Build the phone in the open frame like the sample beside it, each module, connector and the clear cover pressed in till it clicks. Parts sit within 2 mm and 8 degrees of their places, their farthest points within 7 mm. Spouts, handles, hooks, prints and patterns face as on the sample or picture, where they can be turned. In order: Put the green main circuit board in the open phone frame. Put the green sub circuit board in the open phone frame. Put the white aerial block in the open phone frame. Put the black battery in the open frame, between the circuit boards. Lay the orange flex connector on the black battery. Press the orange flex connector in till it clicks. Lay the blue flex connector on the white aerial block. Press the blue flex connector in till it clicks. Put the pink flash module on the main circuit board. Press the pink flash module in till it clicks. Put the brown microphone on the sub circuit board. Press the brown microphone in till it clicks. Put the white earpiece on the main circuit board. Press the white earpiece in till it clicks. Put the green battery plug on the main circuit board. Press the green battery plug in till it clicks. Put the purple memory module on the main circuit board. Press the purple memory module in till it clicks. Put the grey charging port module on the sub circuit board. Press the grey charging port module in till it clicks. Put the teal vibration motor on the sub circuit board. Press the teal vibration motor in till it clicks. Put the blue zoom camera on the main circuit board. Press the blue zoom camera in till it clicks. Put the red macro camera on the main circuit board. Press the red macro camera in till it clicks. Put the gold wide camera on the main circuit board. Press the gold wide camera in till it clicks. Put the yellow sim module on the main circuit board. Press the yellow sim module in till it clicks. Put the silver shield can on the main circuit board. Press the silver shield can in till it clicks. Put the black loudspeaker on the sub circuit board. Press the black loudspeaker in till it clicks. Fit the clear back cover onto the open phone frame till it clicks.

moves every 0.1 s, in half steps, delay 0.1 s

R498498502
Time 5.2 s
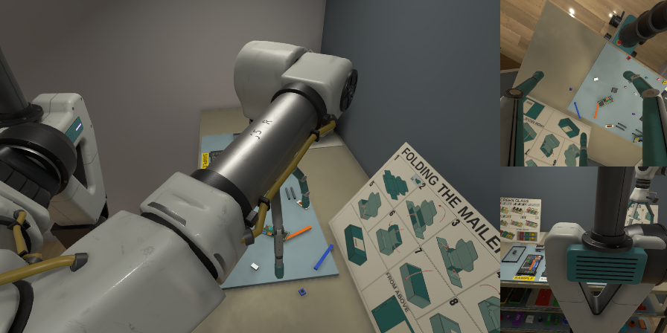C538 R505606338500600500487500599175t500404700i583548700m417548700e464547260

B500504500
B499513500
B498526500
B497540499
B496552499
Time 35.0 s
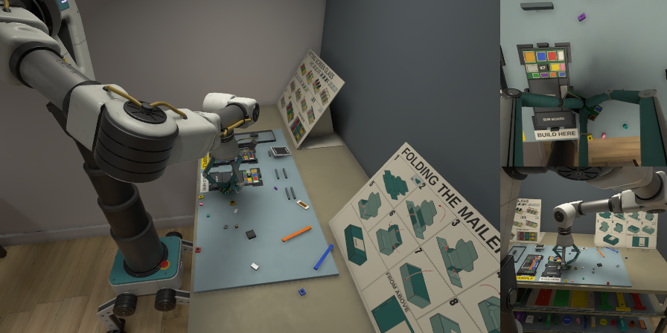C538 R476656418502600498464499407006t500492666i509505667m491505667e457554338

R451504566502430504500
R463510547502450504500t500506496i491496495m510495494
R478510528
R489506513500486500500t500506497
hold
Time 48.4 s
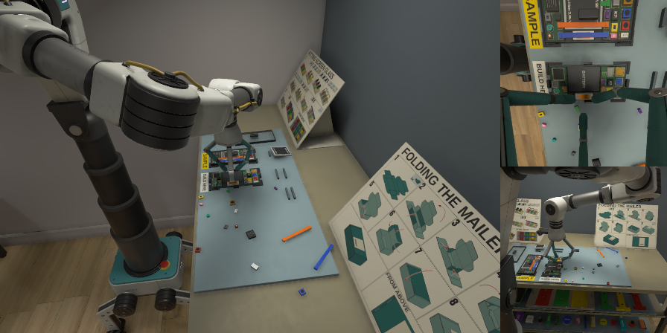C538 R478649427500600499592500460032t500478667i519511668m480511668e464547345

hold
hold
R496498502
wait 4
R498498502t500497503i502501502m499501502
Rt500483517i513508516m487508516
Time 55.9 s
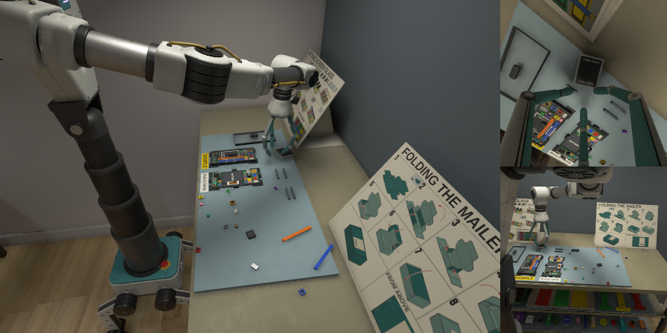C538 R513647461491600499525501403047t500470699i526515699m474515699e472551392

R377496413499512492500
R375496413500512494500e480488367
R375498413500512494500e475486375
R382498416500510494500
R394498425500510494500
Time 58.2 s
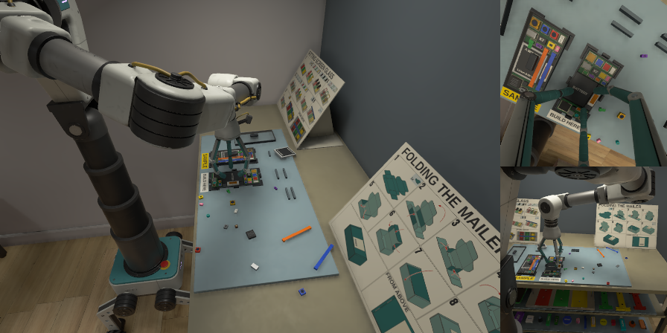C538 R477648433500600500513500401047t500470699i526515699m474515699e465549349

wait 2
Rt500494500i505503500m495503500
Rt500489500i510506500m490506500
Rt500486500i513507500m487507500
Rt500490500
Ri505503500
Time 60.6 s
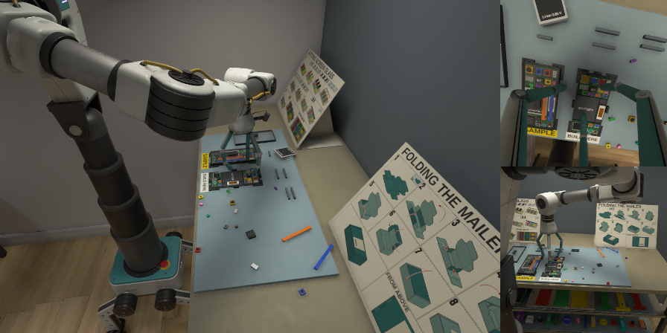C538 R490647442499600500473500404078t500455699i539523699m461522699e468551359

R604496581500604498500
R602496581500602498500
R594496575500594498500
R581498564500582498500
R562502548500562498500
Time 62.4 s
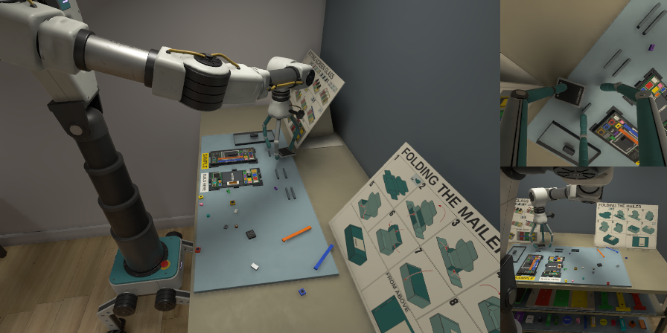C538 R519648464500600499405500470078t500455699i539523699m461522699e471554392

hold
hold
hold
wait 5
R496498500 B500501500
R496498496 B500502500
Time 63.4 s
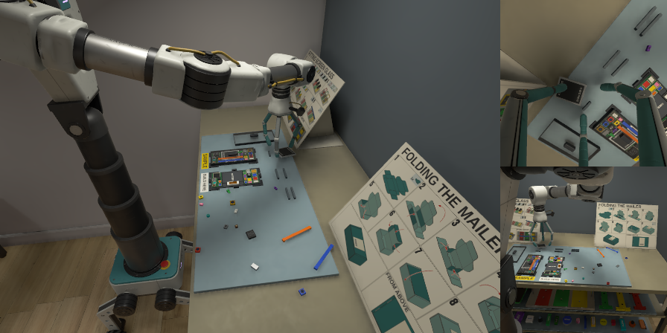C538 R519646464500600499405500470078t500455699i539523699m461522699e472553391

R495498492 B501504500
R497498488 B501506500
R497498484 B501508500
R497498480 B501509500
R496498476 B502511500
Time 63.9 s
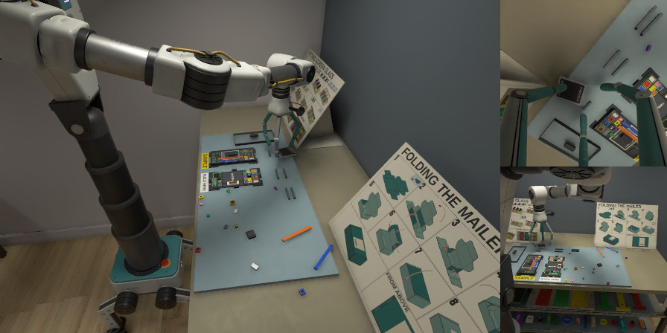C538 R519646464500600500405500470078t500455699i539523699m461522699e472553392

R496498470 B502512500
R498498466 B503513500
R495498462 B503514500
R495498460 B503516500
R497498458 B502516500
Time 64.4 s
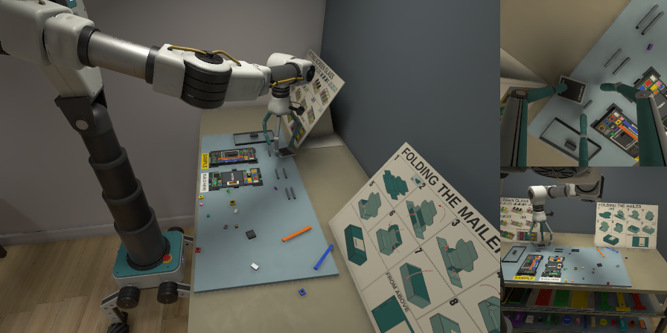C538 R519646465500600500405500470078t500455699i539523699m461522699e472553392

R495498458 B503516500
R495498456 B503517499
R497498454 B503517499
R497498454 B502517500
R495496456 B503516500
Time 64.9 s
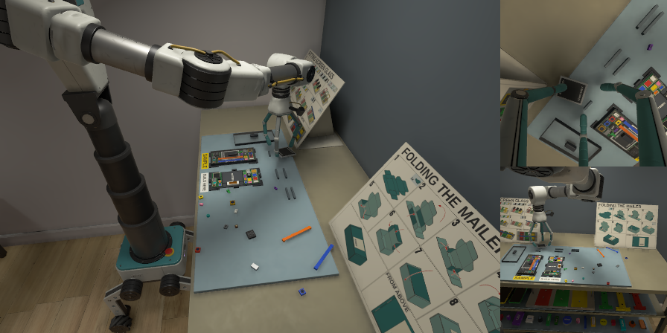C538 R519646465500600500405500470078t500455699i539523699m461522699e472553392

R495498458 B503515500
R497498460 B503514500
R497498464 B502513500
R496496466 B502512500
R496496472 B501510500
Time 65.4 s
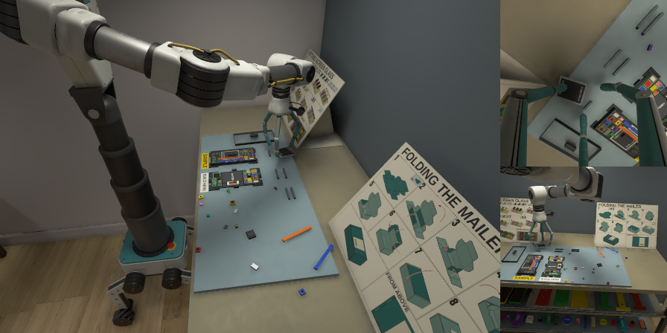C538 R519646464500600499405500470078t500455699i539523699m461522699e471553393

R496498474 B501509500
R496498478 B501507500
R497498484 B501505500
R497498490 B501503500
hold
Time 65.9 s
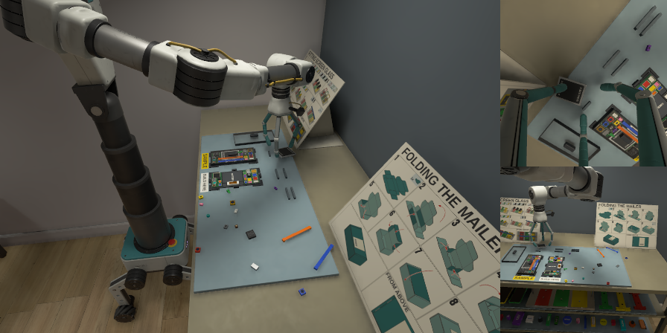C538 R519646464500600499405500470078t500455699i539523699m461522699e470552392

hold
hold
hold
R504500504498504502500
R511502509498510506500
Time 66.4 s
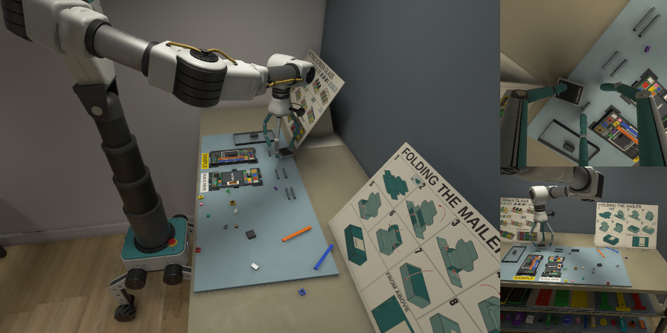C538 R519646463500600500405500470078t500455699i539523699m461522699e470552392

R523504514497522514500
R533508518493530519500
R540508521492534523500
R540506523491534521500
R532504520493528517500
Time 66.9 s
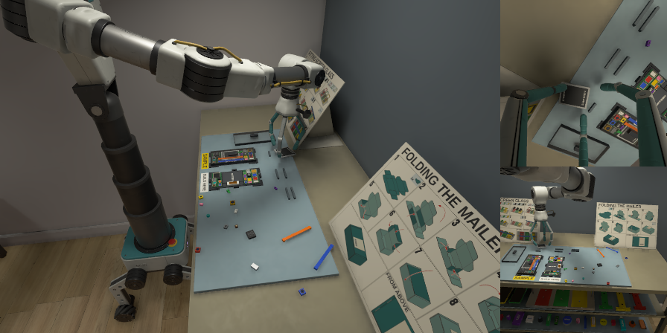C538 R523647465490600497402490483078t500455699i539523699m461522699e472553403

R521506515495522512500
hold
hold
R498500502498502500500
hold
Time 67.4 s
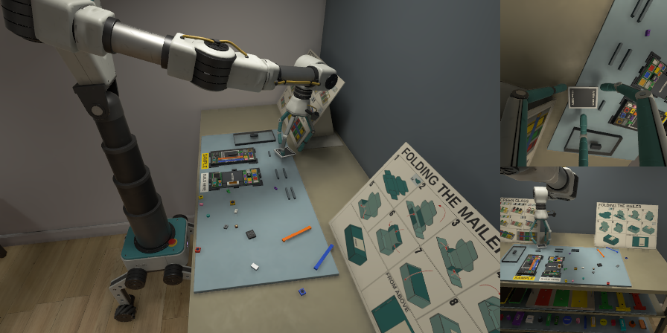C538 R528649467481598496402481497078t500455699i539523699m461522699e473554417

hold
hold
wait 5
R496496500
hold
hold
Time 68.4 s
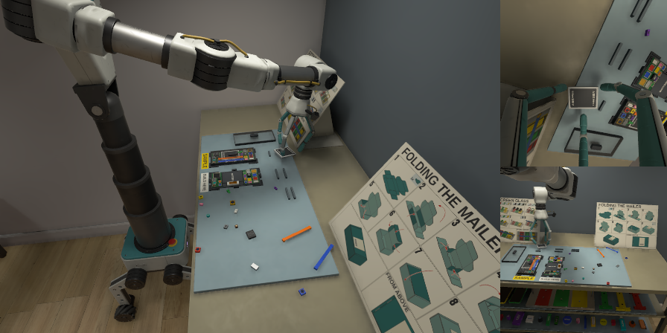C538 R528649467481598496402481497078t500455699i539523699m461522699e473554417

hold
R496508500502500500500
R496518498
R494522498502502500500
R494518500
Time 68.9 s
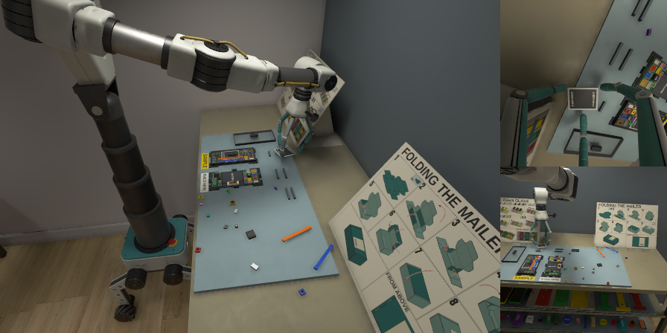C538 R527651467481598496402481497078t500455699i539523699m461522699e473554417

hold
R496504502
hold
Rt500503500i498499500m503499500
Rt500508500i493496500m507496500
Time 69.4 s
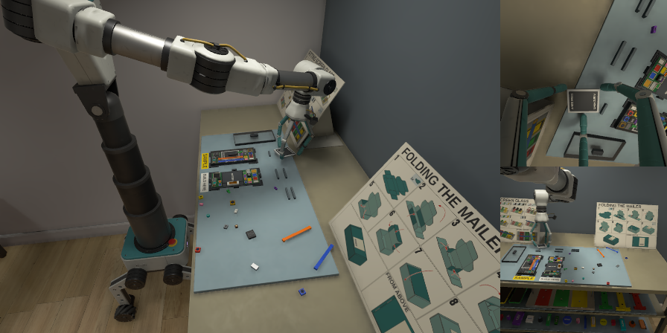C538 R527653467481598497402481498078t500455699i539523699m461522699e472556417

R496498500t500512500i490494500m510494500
Rt500512500i490494500m504497500
Rt500502499i496498499m504498499
Rt500508498i489494498m512494498
Rt500509498i488493497m513493498
R496496500t500510498i486492497m514492497
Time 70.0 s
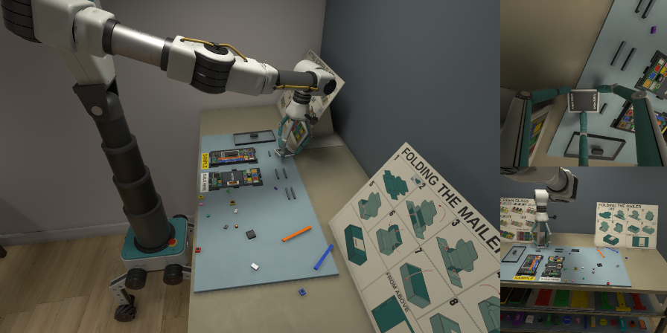C538 R527652467481598497402481498062t500463699i533519699m467519699e472555417

R496492500t500511498i485492497m515492497
R496480500t500513498i483491497m517491497
R494470500t500514497i482490496m518490496
R485464493500502498500t500515497i481489495m520489495
R471466484500506496500t500516497i479488495m521488495
R445476466500512494500t500517496i478487494m523487494
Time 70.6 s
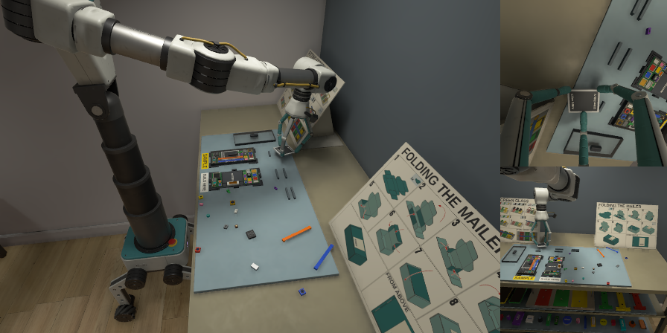C538 R526649467481598497402481498062t500464699i533519700m467519699e473554414

R420484448499518492500t500518496i476486493m524486494
R395492431499524490500t500519496i475485493m526485493
R378494421497528488500
R368496415499530488500
R362496416499530488500
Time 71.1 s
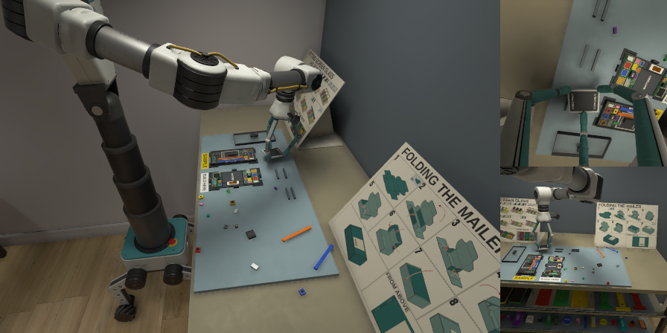C538 R513647457488599498401488510062t500464699i533519700m467519699e468554389

R361496414499532488500
R364496416499530488500
R374496423501528490500
R391498434501524490500
R416504450502520494500
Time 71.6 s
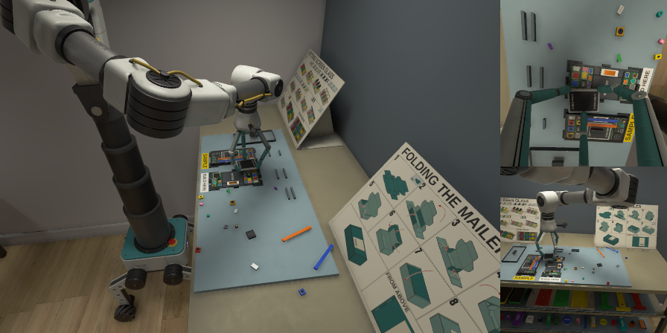C538 R488647440497600499405497530062t500464699i533519700m467519699e455553362

R441510466500514496500
R467510482
hold
hold
hold
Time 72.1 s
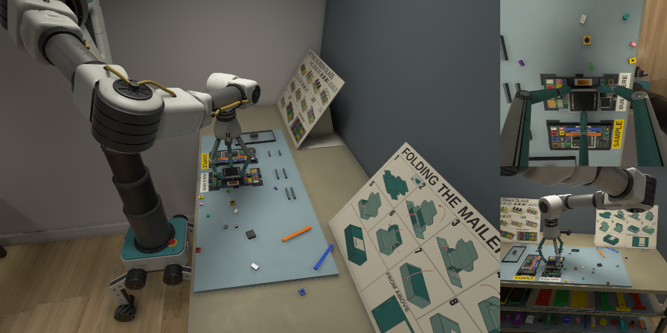C538 R477648433500600500408500539062t500464699i533519700m467519699e447552353

hold
hold
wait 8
R500508502
R502516502502502502500
R500520502
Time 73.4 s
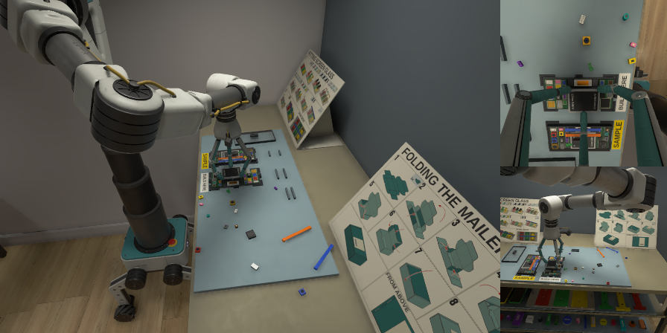C538 R477649433500600500408500539062t500464699i533519700m467519699e447552353

R500516502
R498510502
R498506502
Rt500513497i481489495m519489495
Rt500502500i494496499m506496499
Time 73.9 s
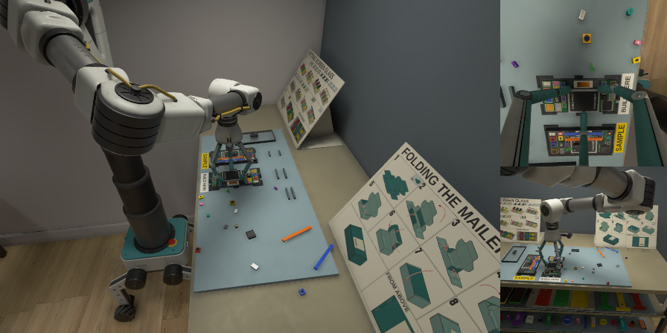C538 R477652433499600501408499539062t500464699i533519700m467519699e447554353

Rt500494501i503502500m497502500
Rt500493501i505503500m495503500
Rt500492501i506504500
Rt500497500i503502500
Ri501500500
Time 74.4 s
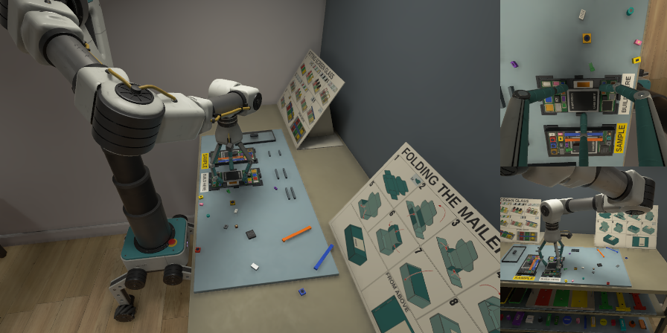C538 R477652433499600501408499540074t500456700i537522700m463522699e447554353

Rm500499500
R498492502
R498486502
R498476502498500498500m501500500
R496472502
R496476502
hold
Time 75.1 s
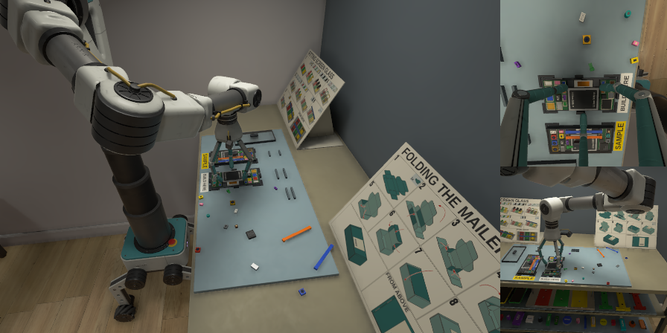C538 R477650433499600500408499540074t500457700i538522700m463521699e447553353

hold
hold
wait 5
Rt500498501i502501501m498501501
Rt500485503i513508503m486508503
Rt500466503i529517503m470517503
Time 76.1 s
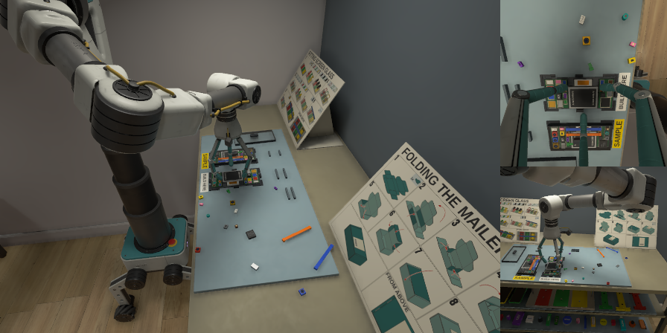C538 R477648433500600500408500540077t500455700i539522700m462522700e447552353

Rt500457500i538522500m461523500
Rt500464497i532518497m468519497
hold
Rt500493498
hold
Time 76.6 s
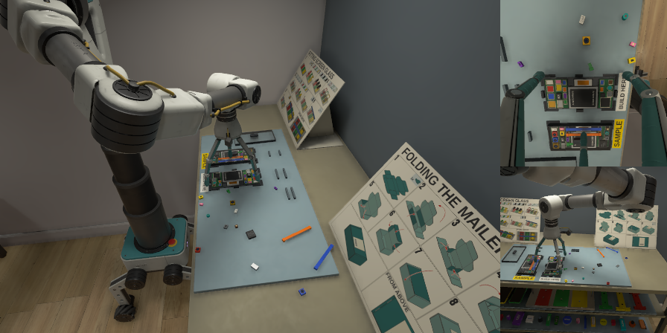C538 R477648433500600500408500540175t500404700i583548700m417548700e447552353

hold
R498492502t500505500i495498500m505497500
R500488500t500511500i491495500m510494500
R507488491500498500500t500512500i491495500m510494500
R518492477502494500500t500511499i491495499m509495499
R537494453502490500500t500511500i491495500m509494500
R555496432504486502500t500512500i491495500m510494500
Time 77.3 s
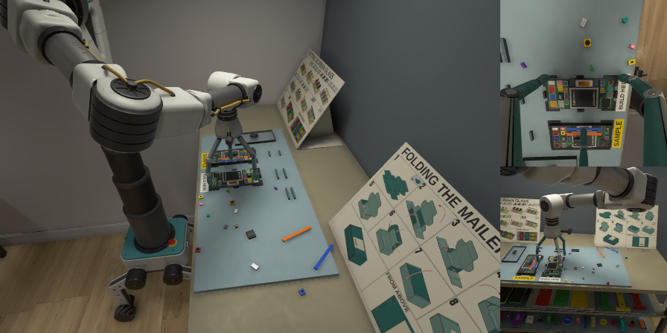C538 R478647431500600500408500539153t500418699i572542700m429541700e446551352

R572496413506482502500t500513500i490494500m510494500e471470462
R585498398508480503500t500511500i491495500m510494500
R592498387508478501500t500505500i492495500m504498500
R596496385508476501500t500503500i497498500m504498500
R596496383508476501500i500500499m501500500
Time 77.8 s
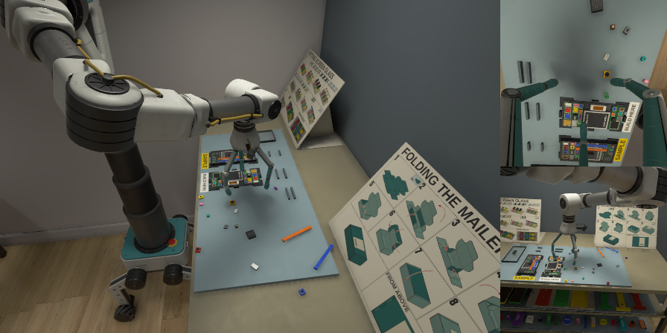C538 R492647415497600504404496528119t500435699i558533700m443533700e442547346

R596496383508476501500t500509500i492495500m511494500
R594498383508476501500t500501500i499499500m501499500
R594496385508476499500i499500500
R585496396508478499500
R574498408506480500500
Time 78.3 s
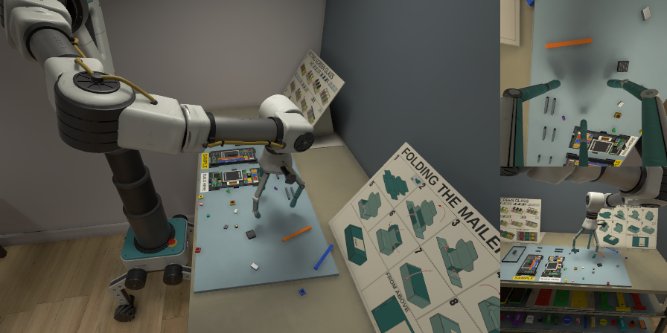C538 R511647393494599509401493512111t500438699i554531700m447531700e441546345

R555506432504484500500
R537516453
R520516474500494498500
hold
hold
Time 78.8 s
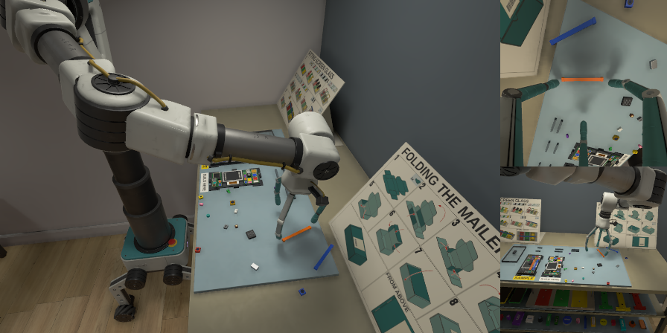C538 R522649379493599512400492502113t500437699i555532699m445531700e444548349

hold
R498496502500500500500
hold
hold
hold
hold
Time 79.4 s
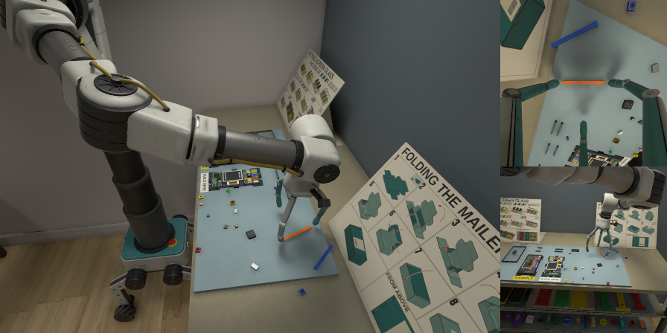C538 R522649379493599512400493501113t500437699i555532699m445531700e445548349

hold
R496508504
R494516506
R494522506
R496516504
R498510504
hold
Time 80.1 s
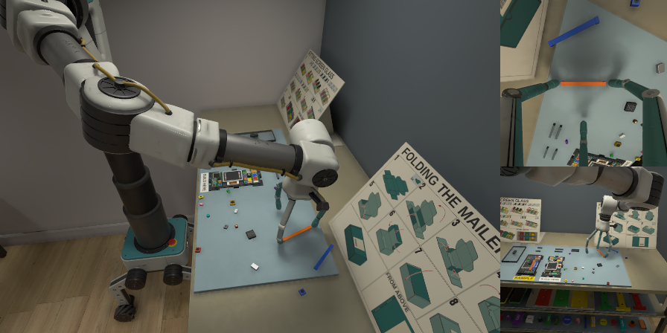C538 R522653379493599512400493501113t500437699i555532699m445531700e445550350

R496502502
hold
R496498502t500505500i496497500m504498500
hold
Rt500505500i496497500m504498500
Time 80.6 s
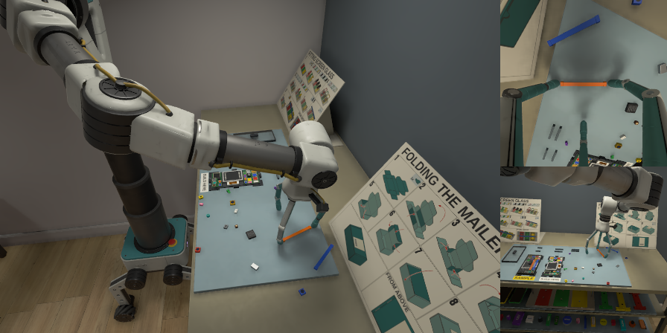C538 R522653379493599512400493501109t500440699i553531699m447530700e445550350

Rt500501500i500499500m504498500
Rm504498500
Rt500504500i496497500
R498494502
R498490502i494497500m502499500
R496482502t500504500i495496500
R496472500
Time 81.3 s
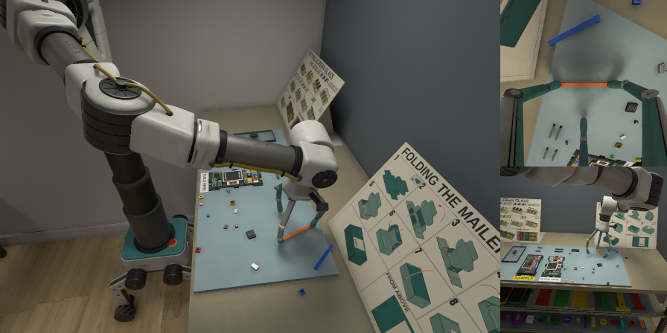C538 R522653380493599512400493501101t500442699i551531699m453527700e445550350

R492466507500502500500i497495500
R483464519500504500500
R469468540500508500500
R448478562500512500500
R430488585500516500500
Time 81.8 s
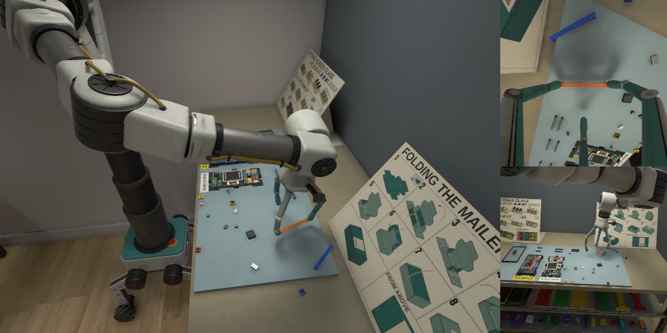C538 R520647383494599512400493504101t500442699i551531699m454527700e443548348

R413494605500520500500
R406496617500522500500e481490481
R401496623500522500500e485496487
R399496626500522500500e492502495
R399498626502524502500e496510500
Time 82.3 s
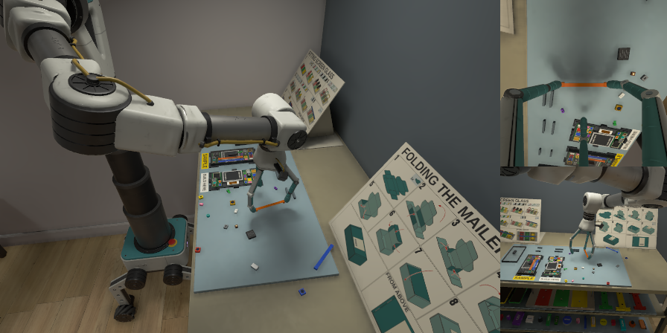C538 R504647403496599512402494517101t500442699i551531699m454527700e439546344

R399498626502524502500e505512508
R399498626502524502500
R402498619502522502500
R411498607500520500500
R428502587500516500500
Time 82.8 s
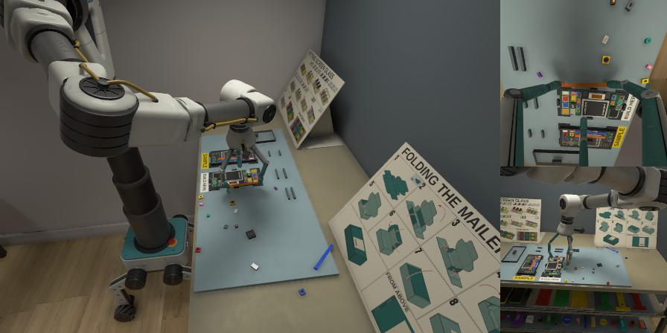C538 R485647426498599513405493532101t500442699i551531699m454527700e440548345

R446506564500512500500
R467510542
R482506523502504502500
hold
hold
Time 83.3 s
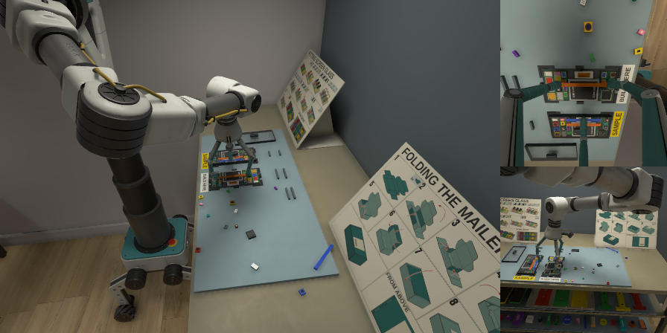C538 R477648437498599514408493538101t500442699i551531699m454527700e443552349

R496498502500500500500
hold
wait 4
R500504502
R500510500500502498500
R500514500
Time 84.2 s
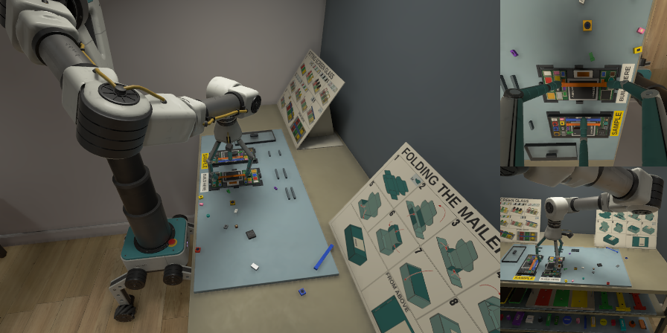C538 R477649437498599514408493538101t500442699i551531699m454527700e443552349

R498514502
R498510502
R498506502t500503500i498496500
Rt500501500i499499500
Rt500499500i500501500m499500500
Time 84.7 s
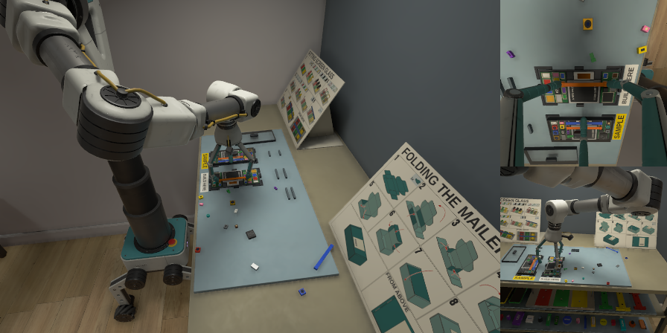C538 R477651437499599514408493539101t500442699i551530699m454527700e443553349

Rt500498500i501501500m499501500
Rt500498500i502501500m498501500
Rt500497500i503501500m497502500
Rt500495500i506503500m493504500
R498498502t500496500i504501500m493504500
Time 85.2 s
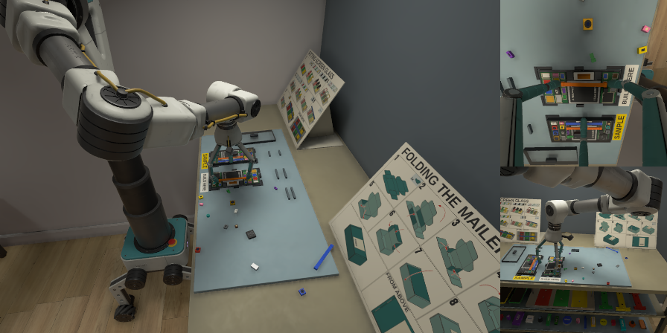C538 R477651437499599514408493539107t500439699i553532699m451528700e443553349

Ri501500500
Ri499499500
Ri499499500
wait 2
R498488502
R498482502498500500500t500504500i497498500m502499500
R498480500494500500500t500509500i492495500m507496500
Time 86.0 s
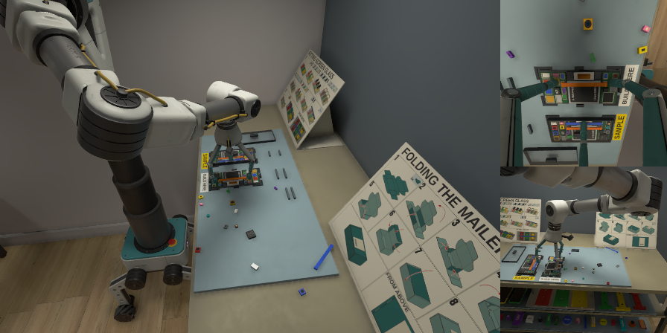C538 R477651437499599514408493539115t500436699i555532699m445532700e443553350

R496486500492500499500t500513500i489493500m510494500
R496494500492500499500t500503500i496497500m503498500
R496500500t500512499i485491499m515491499
R496502500t500503500i497499500m503498500
R498502502t500511499i488493499m512493499
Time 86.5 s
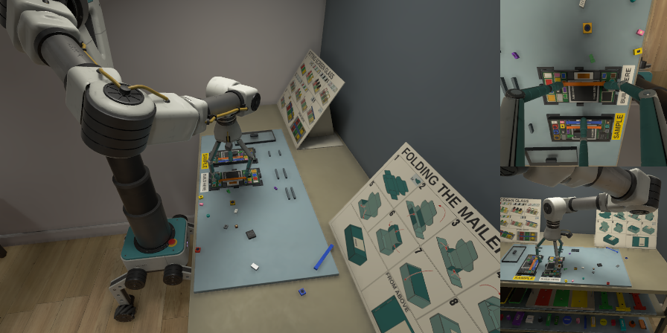C538 R477649436499599510408495539091t500447699i545526699m455526700e444553350

R498506502t500497501i505503501m496502501
R498508502m496502500
R496512502
R496512502i502501500
R496516502
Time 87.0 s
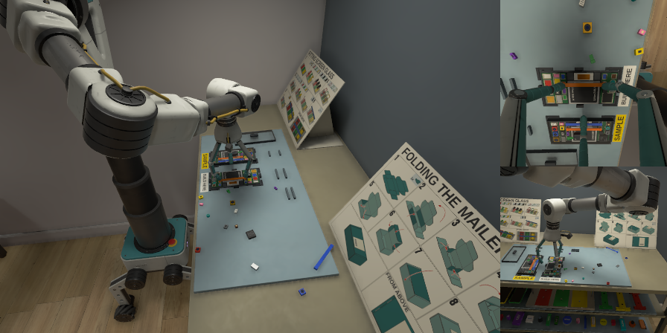C538 R477651436499600510408496539086t500451700i542525700m457525700e444553351

R498520502
R498524500i501501500
R498526500i502500501
R496526500502498502500
hold
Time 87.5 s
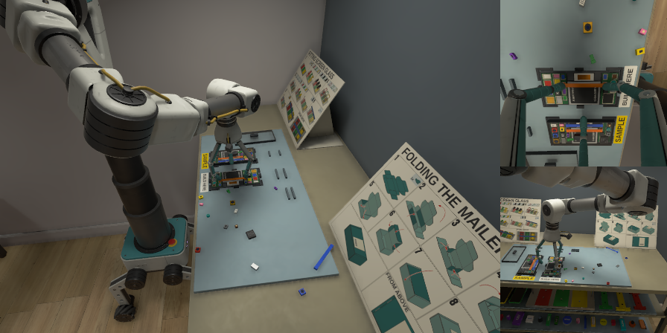C538 R477651436500600509408496539086t500451699i543526698m456525699e445554352

Rt500498501i502499503
hold
Ri503499503
Rt500498501i503499503
R496524500
R496512500t500497501i504499503
R496500500
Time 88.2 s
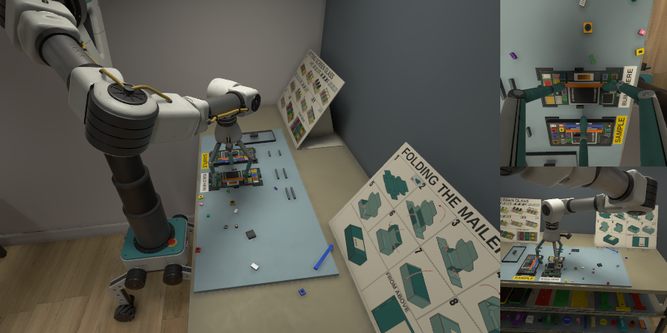C538 R477651436499600508408496539087t500450699i542525699m456525699e445554352

R496486500e491486485
R498474500
R498464500i505500501
R496456502t500502499i500501499
R496466502i498501498
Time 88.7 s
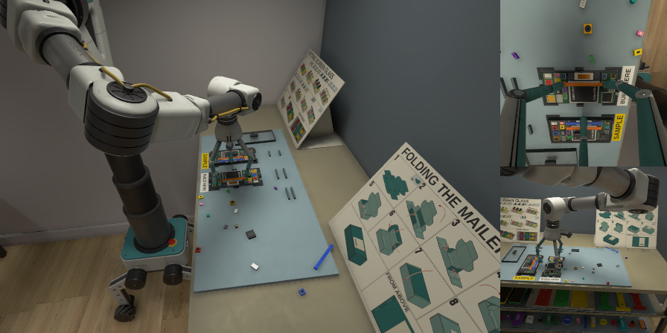C538 R477649436498600509408495539090t500448700i546524701m456525699e445552351

hold
Ri498500499
hold
hold
hold
